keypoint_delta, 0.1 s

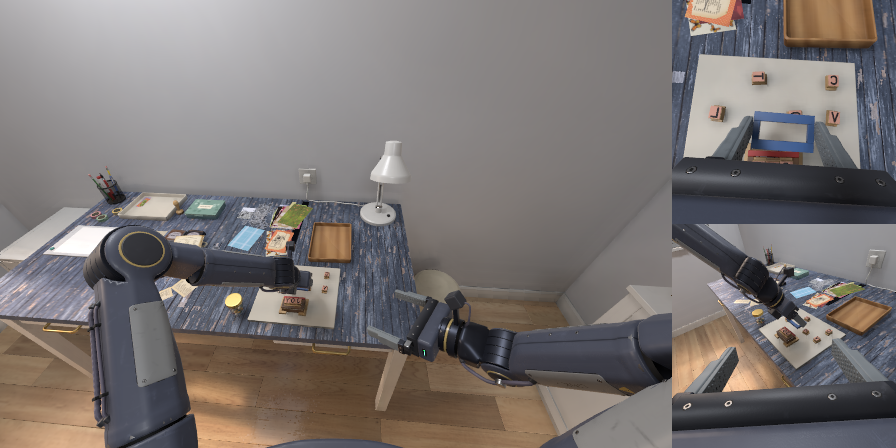R 114 526 319, -75 33 57, 62 6 79, 110. L -124 709 542, 7 85 53, 99 0 -13, 70. Camera 796, 0 65 76, 100 0 0

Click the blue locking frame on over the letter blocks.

R500500500500500501500500501 L489510462487501502505501494
